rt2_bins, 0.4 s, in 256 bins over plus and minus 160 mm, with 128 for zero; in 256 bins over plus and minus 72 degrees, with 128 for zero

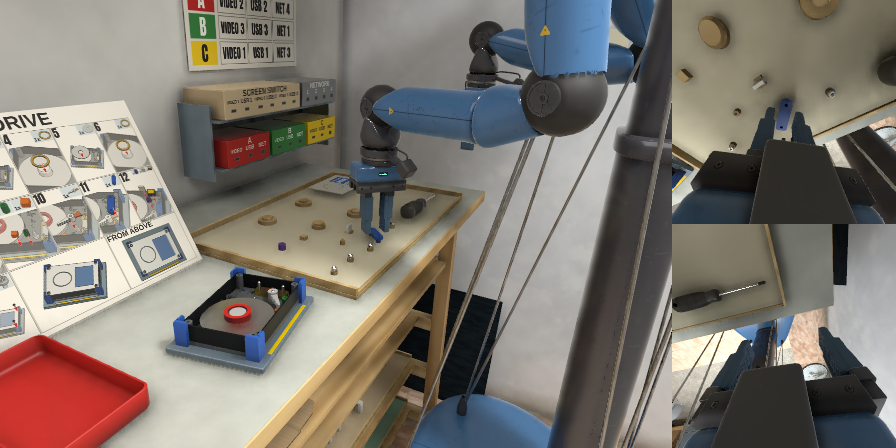R 220 -226 153, 0 0 -100, -6 -100 0, 94. L 310 124 36, 0 0 -100, -69 -73 0, 27. Base. Camera -31 899 360, 45 -82 -36, -87 -49 2

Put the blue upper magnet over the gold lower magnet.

0 128 128 128 128 128 128 0 128 128 122 128 128 128 231 128 128 128
